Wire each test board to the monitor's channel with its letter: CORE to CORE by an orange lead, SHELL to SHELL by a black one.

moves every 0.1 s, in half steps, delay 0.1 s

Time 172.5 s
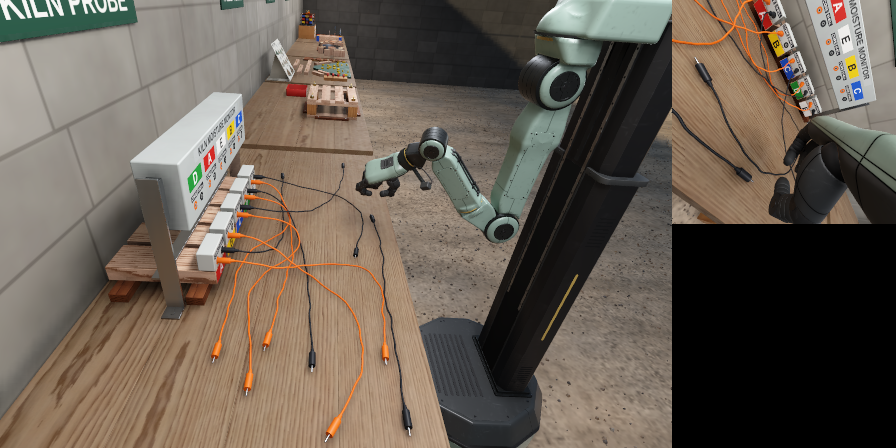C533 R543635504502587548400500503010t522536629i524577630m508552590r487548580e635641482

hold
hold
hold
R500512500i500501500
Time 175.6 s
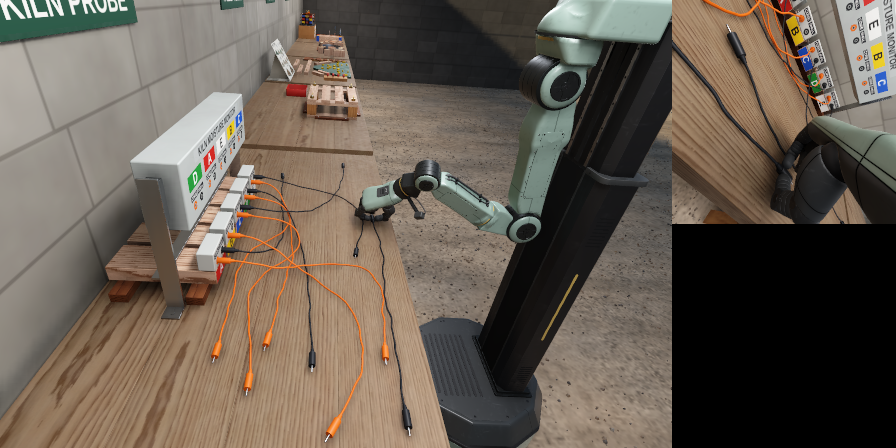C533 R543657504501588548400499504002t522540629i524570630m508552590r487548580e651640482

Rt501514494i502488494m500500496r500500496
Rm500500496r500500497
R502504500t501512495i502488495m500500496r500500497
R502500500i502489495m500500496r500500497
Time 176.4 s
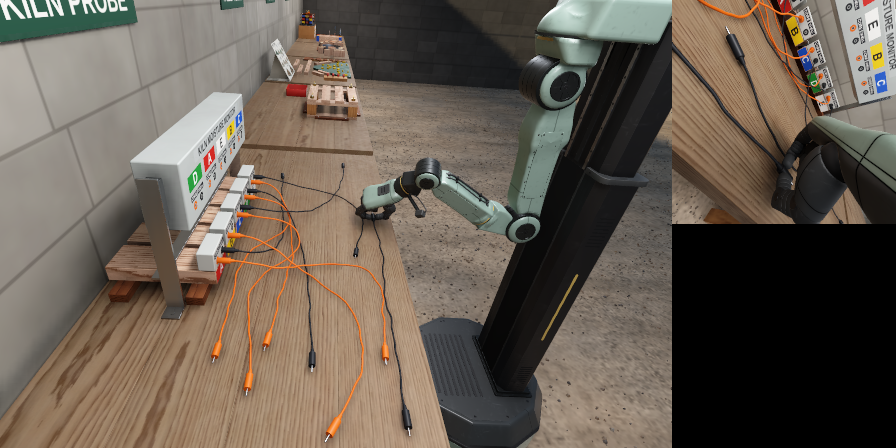C533 R543655504501588548400500503000t522542628i524570631m508552579r487549571e650640482

R493454478496480502500
R485458472496474504500m500502499r500502498
R477464467496470504500t501505498i501495497
R469470465494468502500t501506497i501494496
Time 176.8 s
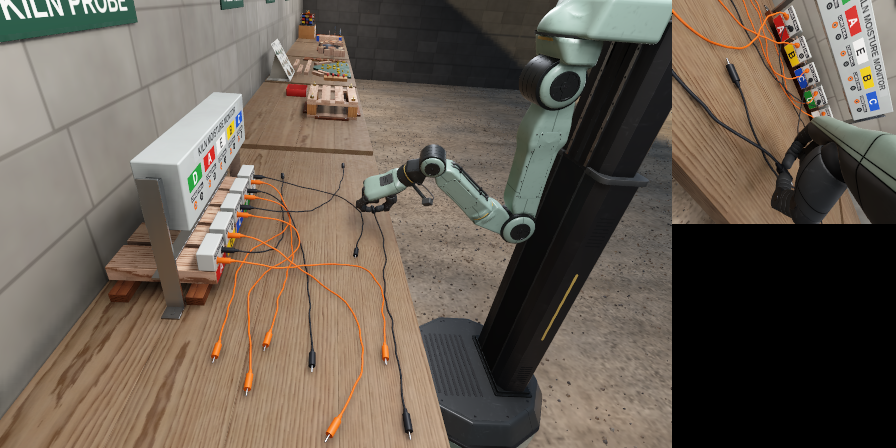C533 R541645499493588546401498488001t522542628i524569631m508553576r487550568e646641482

R459474465494466502500t501507497i502493496
R451476465494466504500t501508496i502492496
R443478462492466504500t501509495i502491495
R437482464492466504500t501510496i501490495
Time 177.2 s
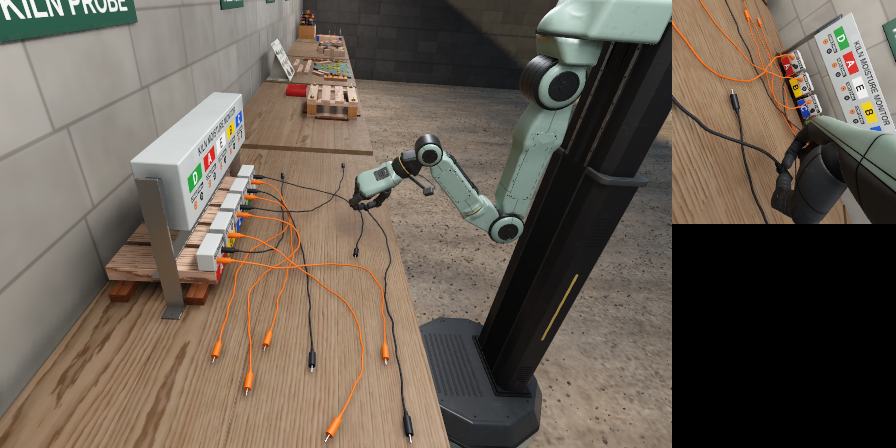C533 R532639491480590539407495464001t522542628i525569631m508554576r487552567e637641482

R431486464494466504500
R427488466494466504500
R423490466492468504500
R419492464492468504500
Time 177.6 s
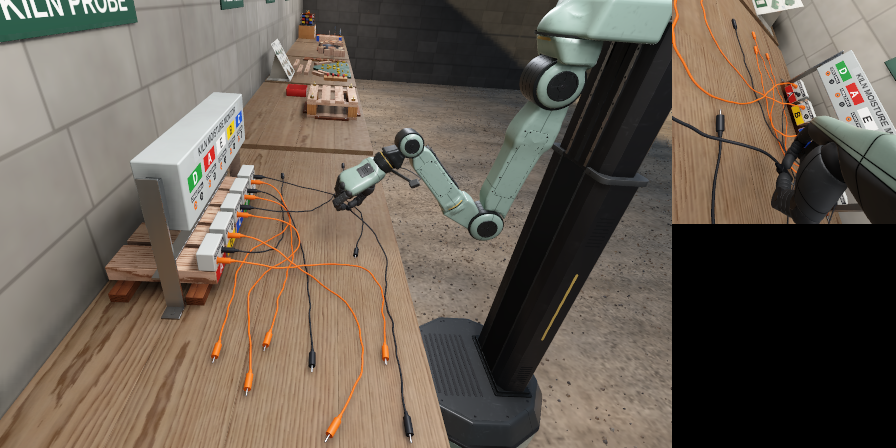C533 R516636482469591528420491441001t522542629i524569631m508554576r487552567e621640483

R417494464494466506500
R417496466494466506500
R415496466492466504500
R417498466492466504500
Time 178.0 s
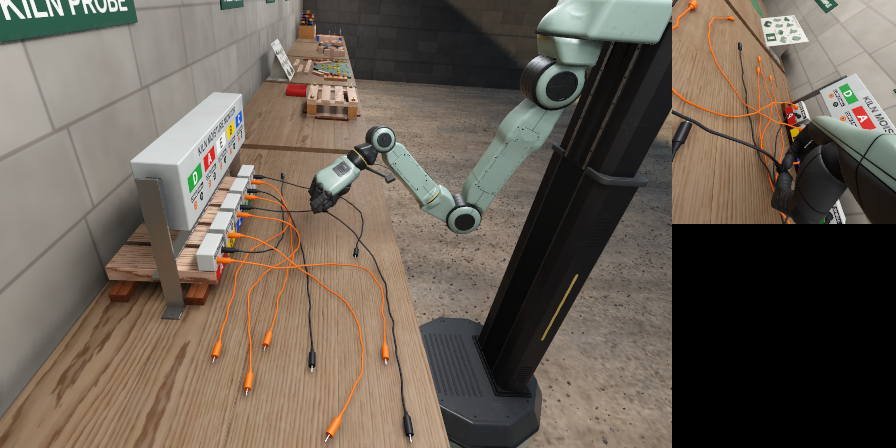C533 R498634474460591515437486423001t522542629i524569631m508554576r487552567e605636485

R417502464494466506500
R421502464494466506500
R425502466494466504500
R429504466492468504500
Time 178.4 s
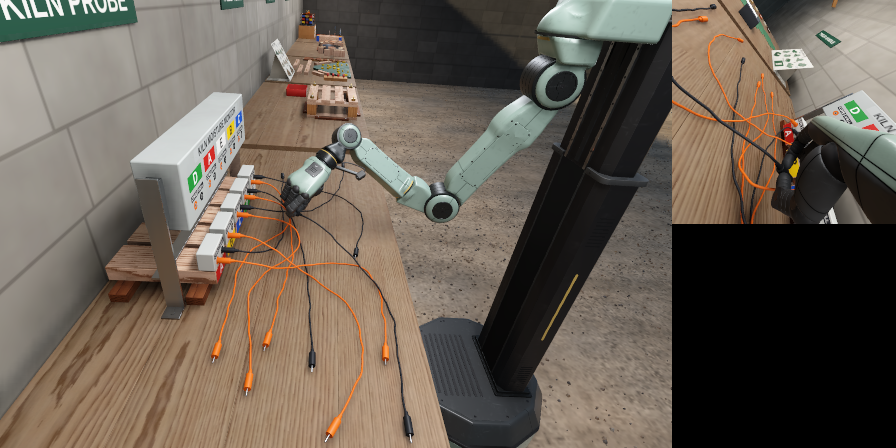C533 R479634465456590500460481410001t522542629i524569631m508554576r487552567e587628487

R435506466492468504500
R441506466494468504500
R447506469496470504500
R451510471496474504500
